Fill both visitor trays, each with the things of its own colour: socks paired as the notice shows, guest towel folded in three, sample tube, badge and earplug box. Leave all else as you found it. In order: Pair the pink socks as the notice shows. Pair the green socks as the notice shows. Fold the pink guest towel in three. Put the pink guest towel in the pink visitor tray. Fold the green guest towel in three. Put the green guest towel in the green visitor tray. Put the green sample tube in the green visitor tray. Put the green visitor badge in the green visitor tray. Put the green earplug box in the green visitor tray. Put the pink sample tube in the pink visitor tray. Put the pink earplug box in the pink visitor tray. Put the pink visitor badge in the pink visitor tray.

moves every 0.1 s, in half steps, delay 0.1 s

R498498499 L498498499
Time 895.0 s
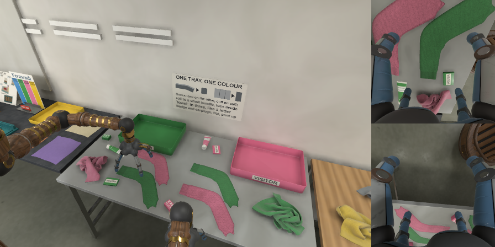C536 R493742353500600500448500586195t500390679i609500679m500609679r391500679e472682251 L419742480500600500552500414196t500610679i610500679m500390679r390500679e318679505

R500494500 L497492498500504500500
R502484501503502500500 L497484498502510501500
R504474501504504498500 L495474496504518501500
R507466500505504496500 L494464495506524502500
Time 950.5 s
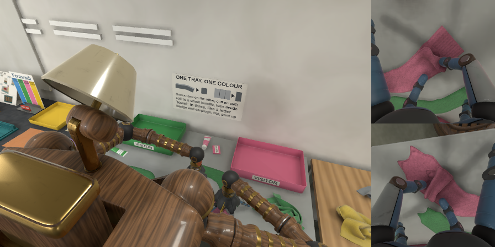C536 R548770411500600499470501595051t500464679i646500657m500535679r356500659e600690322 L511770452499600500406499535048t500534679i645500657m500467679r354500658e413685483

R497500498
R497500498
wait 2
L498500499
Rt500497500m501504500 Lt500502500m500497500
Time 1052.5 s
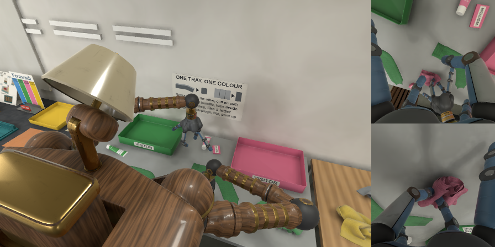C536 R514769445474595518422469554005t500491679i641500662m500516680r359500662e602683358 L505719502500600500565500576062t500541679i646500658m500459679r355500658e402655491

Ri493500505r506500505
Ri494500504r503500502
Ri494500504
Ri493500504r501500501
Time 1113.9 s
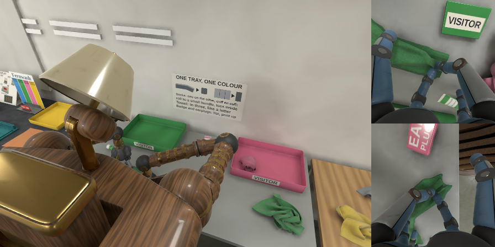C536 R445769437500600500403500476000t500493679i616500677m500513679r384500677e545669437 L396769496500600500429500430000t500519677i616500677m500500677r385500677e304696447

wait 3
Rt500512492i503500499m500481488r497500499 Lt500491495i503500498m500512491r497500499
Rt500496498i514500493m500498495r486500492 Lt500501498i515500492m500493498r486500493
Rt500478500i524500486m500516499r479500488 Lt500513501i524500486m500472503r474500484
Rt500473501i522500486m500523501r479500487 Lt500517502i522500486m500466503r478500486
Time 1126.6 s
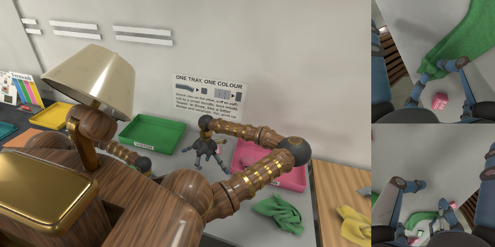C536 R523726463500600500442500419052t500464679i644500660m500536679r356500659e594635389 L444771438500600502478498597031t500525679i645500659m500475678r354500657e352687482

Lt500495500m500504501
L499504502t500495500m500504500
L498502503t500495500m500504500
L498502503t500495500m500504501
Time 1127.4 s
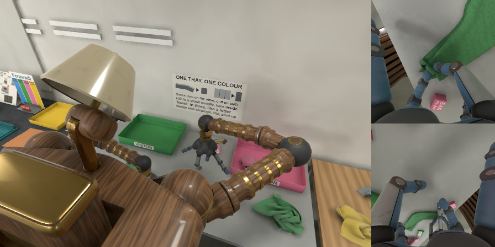C536 R523726463500600500442500419052t500464679i644500660m500536679r356500659e594635389 L444771439500600502478498597010t500514679i645500659m500485679r354500657e351687482

L498502503t500493499m500501499
L498502503t500494497m500508496r501500501
Lt500488493i497500502m500517490r506500505
Lt500484489i493500505m500526485r508500506
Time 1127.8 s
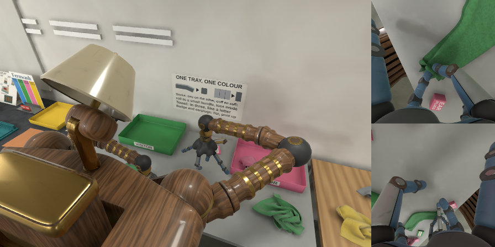C536 R523727463500600500442500419052t500464679i644500660m500536679r356500659e594635389 L444770440500600502478498597005t500510680i645500659m500486680r354500657e351686482

Lt500483489i491500508m500526484r508500506
Li493500505r508500506
Lt500483490i496500503r508500506
Li495500503r508500505
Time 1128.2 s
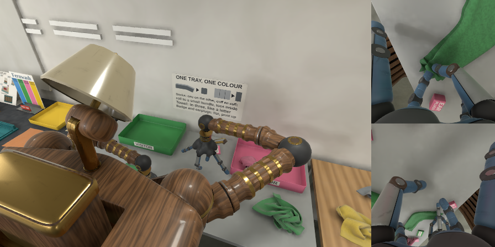C536 R523726463500600500442500419052t500464679i644500660m500536679r356500659e594635389 L444770440500600502478498597002t500510679i634500668m501488679r363500664e350686482

Li493500504r508500505
Li496500503r508500505
Li495500503r508500505
L498504499i495500503r508500505
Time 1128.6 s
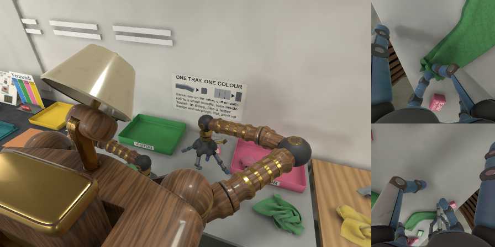C536 R523726463500600500442500419052t500464679i644500660m500536679r356500659e594635389 L444770440500600502478498597002t500510679i628500672m501488679r372500671e351686482

Li500500499r509500504
L498496499r507500503
L499496502r505500502
L498494503
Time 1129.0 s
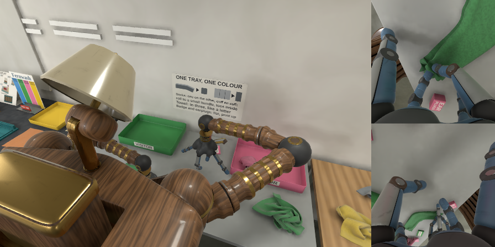C536 R523726463500600500442500419052t500464679i644500660m500536679r356500659e594635389 L444770440500600502478498597002t500510679i621500676m501488679r383500676e350686482

L496486505498500499500
L495480506496500499500
L497478508496500499500
L496478509496500499500
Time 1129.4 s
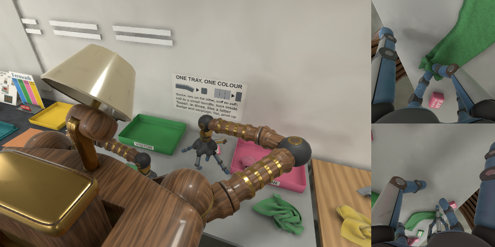C536 R523726463500600500442500419052t500464679i644500660m500536679r356500659e594635389 L443768442500600501478499597002t500510679i622500675m501488679r384500677e349684482

L495482511494500498500
L497484515494500498500
L495484516494500498500
L494486518491500499500
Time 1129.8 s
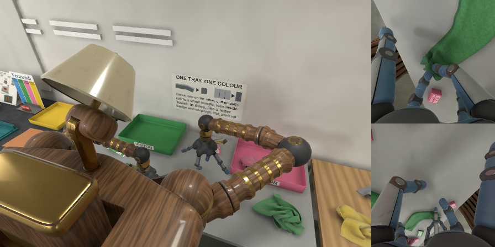C536 R523726463500600500442500419052t500464679i644500660m500536679r356500659e594635389 L443763444501600497478504597002t500509679i622500675m501488679r384500677e345681481

L494488518491500499500
L493490520490500497500
L495490521488500496500
L495492521488500496500
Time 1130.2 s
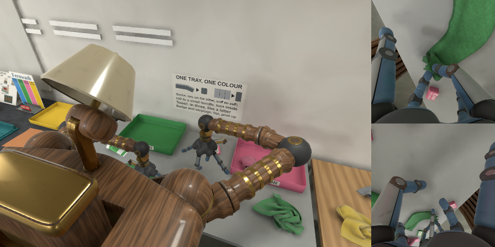C536 R523726463500600500442500419052t500464679i644500660m500536679r356500659e594635389 L441761449502599489478511597002t500509679i622500675m501488679r384500677e339679480

L492496521487498498500
L493498520487500498500
L495502521488500496500
L494506523486500495500
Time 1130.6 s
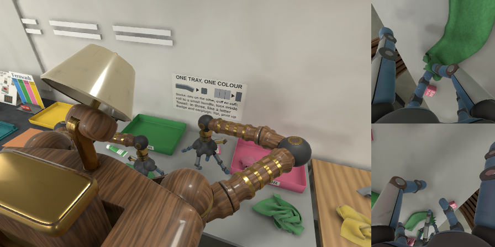C536 R522726463500600500442500419052t500464679i644500660m500536679r356500659e594635389 L440760453504598479478521595002t500509679i622500675m501488679r384500677e334679477

L494508523485500497500
L495508521487500498500
L496508519488500496500
L494510518486500495500e493512493
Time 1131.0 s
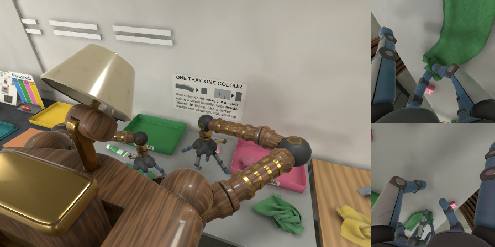C536 R522726463500600500442500419052t500464679i644500660m500536679r356500659e594635389 L439761458507595469479532592002t500509679i622500675m501488680r384500677e331682475

L494514515485498497500e497516493
L495516514488498496500e502518494
L497514510490500497500
L497512508491500499500
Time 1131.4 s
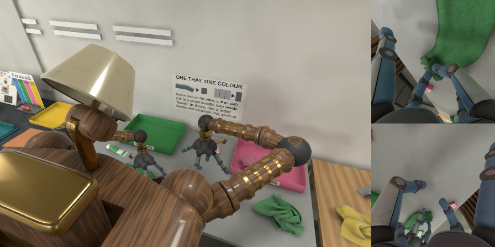C536 R522726463500600500442500419052t500464679i644500660m500536679r356500659e594635389 L438764462510591459479542588002t500509679i622500675m501488680r384500677e330685473

L498508503494500498500
L499504502
hold
hold
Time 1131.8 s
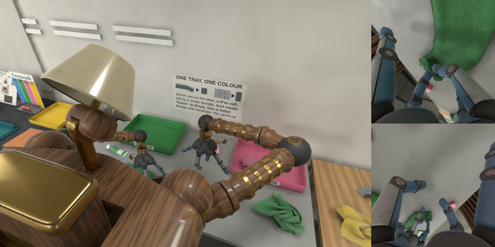C536 R522726463500600500442500419052t500464679i644500660m500536679r356500659e594635389 L438766463511588454480547586002t500509679i622500675m501488680r384500677e330688472

L500500497500500500500t500485490i506500497m499525484
Lt500491493i513500491m499517489r492500496
Lt500504498i519500487m499502496r483500491
Lt500513500i513500491m499491499r477500486
Lt500514501i512500491m499489500
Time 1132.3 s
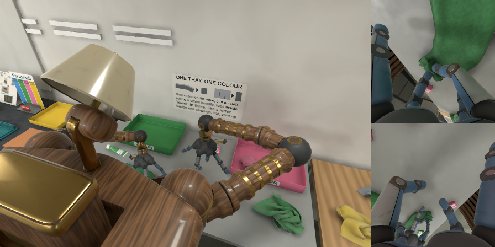C536 R522726463500600500442500419052t500464679i644500660m500536679r356500659e594635389 L438767463511588454480547586003t500510678i632500668m501488679r378500674e330688472

Lt500512501i508500493m500487501r486500490
Lt500504500m500494501r491500493
Lr493500495
Lm500501500
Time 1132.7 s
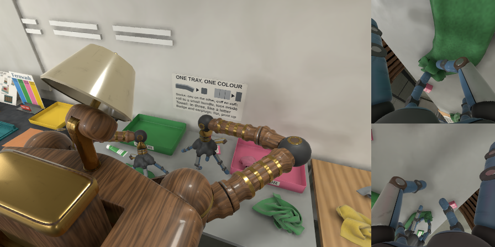C536 R522726463500600500442500419052t500464679i644500660m500536679r356500659e594635389 L438767463511588454480547586029t500524679i643500661m500476678r358500661e330688472

Lt500495498i502500498m500507497r501500501
Lt500491496i498500501m500513494r507500506
Lt500499500i504500496m500502499r500500499
Lt500498499i503500497m500504498r502500502
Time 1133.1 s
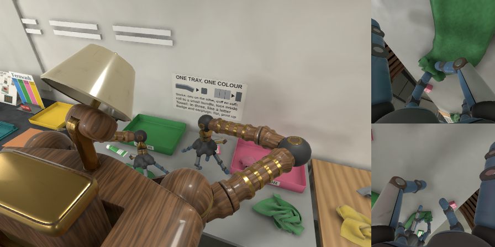C536 R522726463500600500442500419052t500464679i644500660m500536679r356500659e594635389 L438767463511588454480547586014t500518676i639500664m500484675r358500661e330688472

Lt500498499i501500500m500504498r507500505
Lt500497499i496500503m500504499r508500506
Lt500499500i494500504m500501500r508500506
Lt500502501i494500504m500497502r508500505
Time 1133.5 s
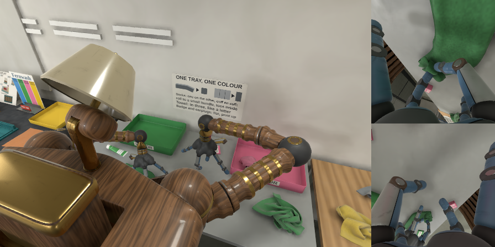C536 R522726463500600500442500419052t500464679i644500660m500536679r356500659e594635389 L438767463511588454480547586011t500517676i637500665m500487674r364500666e330688472

Lt500502501i495500503r508500505
Lt500502501m500496502r505500503
Lt500502502i500499500m500497502r499500499
L500498500t500502501i503500498r495500497
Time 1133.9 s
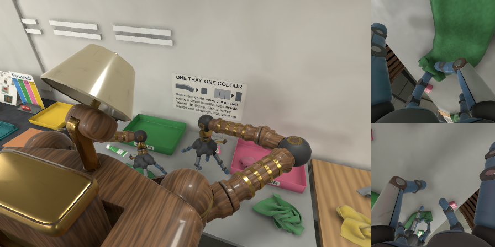C536 R522726463500600500442500419052t500464679i644500660m500536679r356500659e594635389 L438767463511588454480547586016t500519677i631500669m500483676r371500670e330688472

L499494504t500504501i506500496m500495501r492500495
L497488508502500501500t500508501i510500492m500490502r490500493
L496482512t500511501i512500490m500487501r488500491
L497478515504500501500i510500492r490500492
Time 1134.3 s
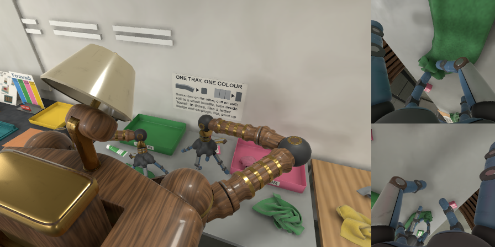C536 R522726463500600500442500419052t500464679i644500660m500536679r356500659e594635389 L438765465510589455480546586029t500525679i638500664m500477678r362500664e330687473

L497474515512502504500
L499470509518502506500
L501468498521500505500
L502468487522500504500e503462512
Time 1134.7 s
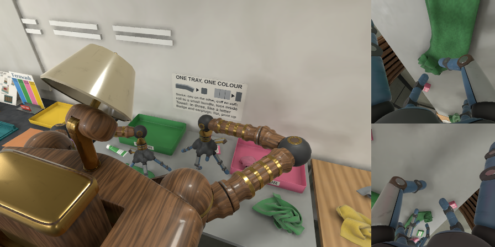C536 R522726463500600500442500419052t500464679i644500660m500536679r356500659e594635389 L437759468508593464479537591044t500532679i646500657m500469679r354500658e330681474

L503470482524500505500e507460515
L505476479525500506500e514462518
L506482475525500506500
L507486473525500506500
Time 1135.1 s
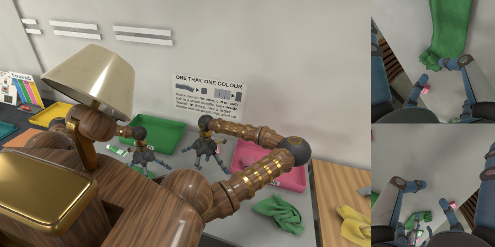C536 R522726463500600500442500419052t500464679i644500660m500536679r356500659e594635389 L438754465504598482478518596044t500532679i646500657m500469679r354500658e331673477

L507494470524500508500
L506500467524500508500
L507502466525500506500
L507504466525500506500
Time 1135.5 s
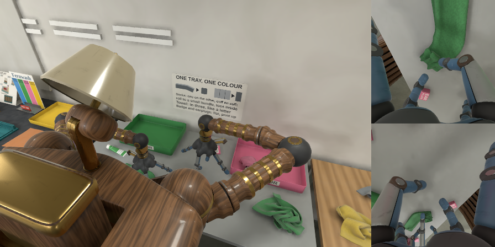C536 R522726463500600500442500419052t500464679i644500660m500536679r356500659e594635389 L439753459499600501477499597044t500532679i646500657m500468679r354500657e338668482

L506504467521502505500
L506502472518502503500
L502502480515500503500
L502502484510500503500
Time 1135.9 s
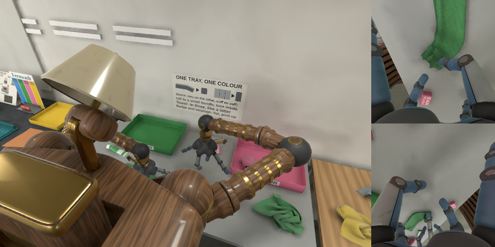C536 R523726463500600500442500419052t500464679i644500660m500536679r356500659e594635389 L441754453497598517478483596044t500532679i646500657m500468679r354500657e350668486

hold
hold
hold
L500504500502500501500t500495500m500504500
L502510501503498502500
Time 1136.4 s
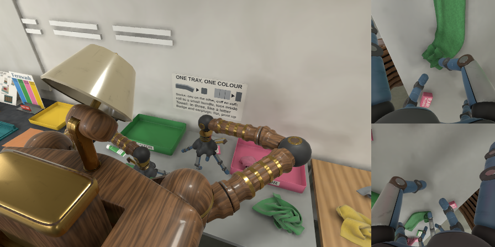C536 R523726463500600500442500419052t500464679i644500660m500536679r356500659e594635389 L441754452496598520478479595044t500532679i646500657m500468679r354500657e354669487

L503518502503498502500t500495500m500504500
L504524505504498501500t500499500m500501500
L502526504504498501500t500493497i498500502m500509496r503500502
L502526504504498501500t500499500i499500500m500502500r501500500
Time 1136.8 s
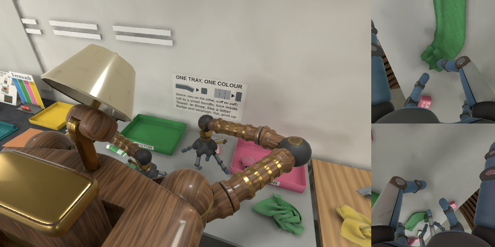C536 R523727463500600500442500419052t500464679i644500660m500536679r356500659e594635389 L442758453494597522477477595035t500527679i646500657m500472679r354500657e357671488

L500528503t500496498m500505498r501500501
L500528500503500500500t500492496i497500503m500511495r505500504
L498526499t500499500i503500497m500501500r499500499
L498524499502500501500t500497499i502500498m500505498r503500503
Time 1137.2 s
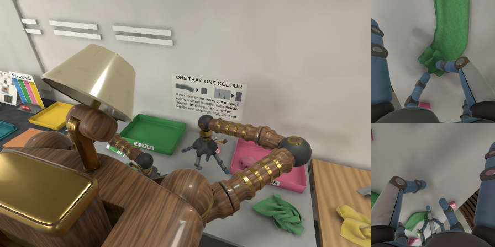C536 R523726463500600500442500419052t500464679i644500660m500536679r356500659e594635389 L442765454493597525476475594024t500521677i641500662m500478676r356500659e359675487

L498520499t500507503i504500496m500492504r496500496
L500512500t500505502m500494503
hold
L500500497t500503502r497500497
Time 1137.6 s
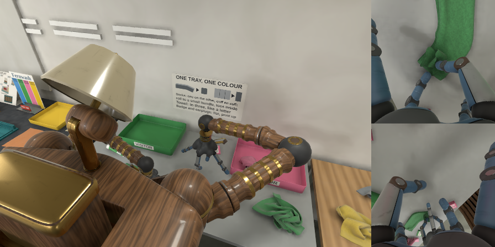C536 R523726463500600500442500419052t500464679i644500660m500536679r356500659e594635389 L442769455493596525476474594026t500523678i645500658m500477677r357500660e360677487

Lr497500497
Lr497500497
hold
Lr497500497
Lr497500498
hold
L498500499
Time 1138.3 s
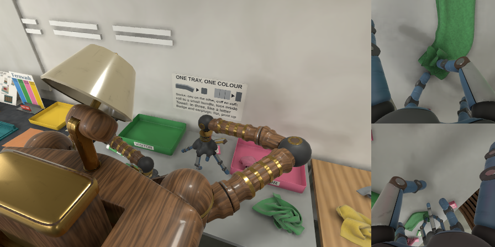C536 R523726463500600500442500419052t500464679i644500660m500536679r356500659e594635389 L442769455493596525476474594031t500526679i646500658m500475678r361500664e360677487

L498502499t500500499r494500495
hold
L498502499
hold
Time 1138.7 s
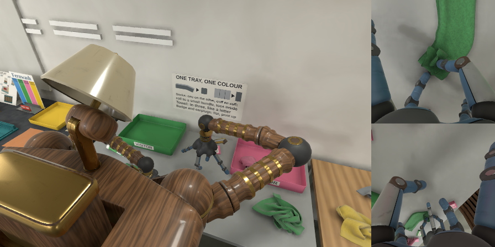C536 R523726463500600500442500419052t500464679i644500660m500536679r356500659e594635389 L442770455493596525476474594031t500526679i646500658m500475678r355500659e360677487

hold
L498502499t500500501
hold
L497502500
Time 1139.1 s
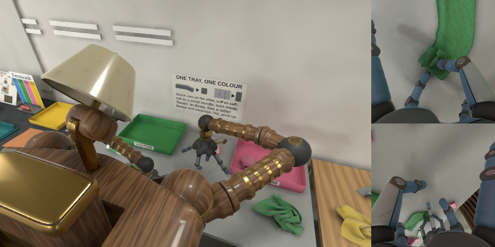C536 R523726463500600500442500419052t500464679i644500660m500536679r356500659e594635389 L442770455493596525476474594031t500526678i646500658m500475678r355500659e360677487

L497504500
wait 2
Lm500499501
Lt500497500m500501501
Lt500495500m500503501
L499502502t500495500m500504501
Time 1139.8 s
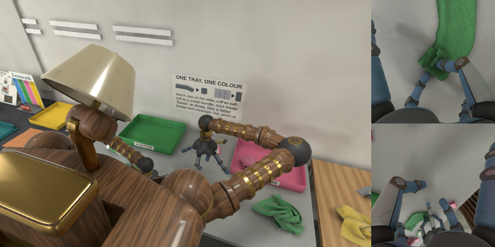C536 R523726463500600500442500419052t500464679i644500660m500536679r356500659e594635389 L442770455493596525476474594029t500524679i646500658m500476678r355500659e359678487

L498502503t500495500m500504500
L498502503t500494500m500505500
Lt500494500m500505500
L497502500t500499500m500505500
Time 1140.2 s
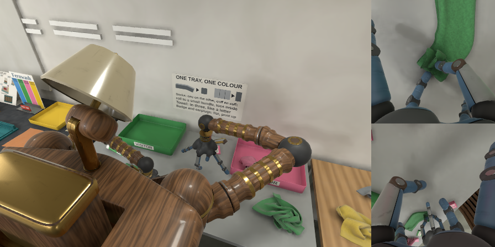C536 R523727463500600500442500419052t500464679i644500660m500536679r356500659e594635389 L442770456493596525476474594019t500519679i646500658m500480679r355500659e359677487

L497502500m500506500
L499502502t500501499m500506499
L498502503m500506499
Lm500507499
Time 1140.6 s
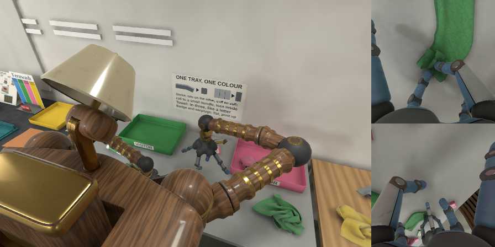C536 R523726463500600500442500419052t500464679i644500660m500536679r356500659e594635389 L442770456493596526476473594013t500518679i646500658m500485680r355500659e359677487

L498502503
Lm500506499
Lm500508501
Lm500508500
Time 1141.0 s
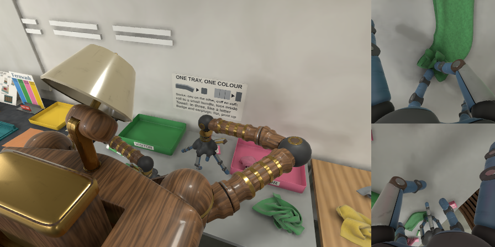C536 R523726463500600500442500419052t500464679i644500660m500536679r356500659e594635389 L442770457493596525476474594008t500518679i646500658m500490680r355500659e358677487

Lt500499500m500508499
Lt500495498i498500502m500509494r500500499
Lt500489495i494500505m500516489r503500503
Lt500498499i501500500m500504498r498500498
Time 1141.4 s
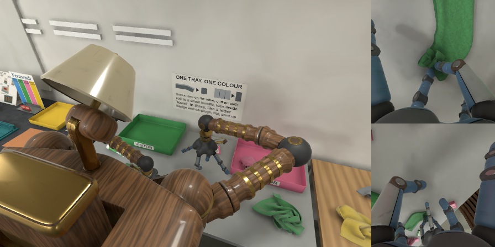C536 R523726463500600500442500419052t500464679i644500660m500536679r356500659e594635389 L442770457493596525476474594004t500518679i645500658m500495682r356500659e358677487

Lt500493496i498500502m500513493r499500499
Lt500488493i493500506m500523487r502500502
Lt500485491i492500506m500527484r508500506
Li492500506
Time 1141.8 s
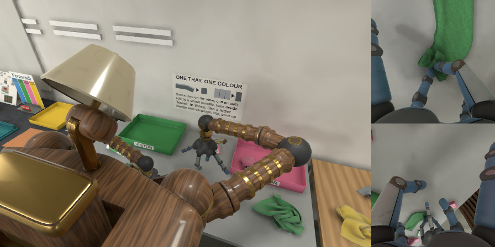C536 R523726463500600500442500419052t500464679i644500660m500536679r356500659e594635389 L441770457493596525476474594002t500517679i642500661m500496681r357500660e358677487

Li492500506r508500506
Li492500505r508500505
L498498499i492500505r508500505
L497496500497500498500i492500505r508500505
